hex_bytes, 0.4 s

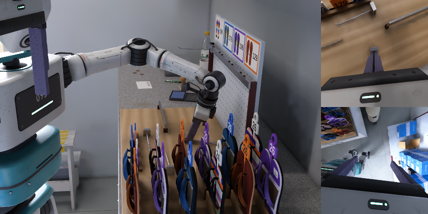R -231 228 611, 0 100 0, -28 0 -96, 128. L 117 631 1321, -26 93 26, 19 -21 96, 3. Base. Camera 1572, 0 36 93, 100 -1 0

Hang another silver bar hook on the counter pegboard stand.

80080080080080080000083082276B8058027F2FFF800800800
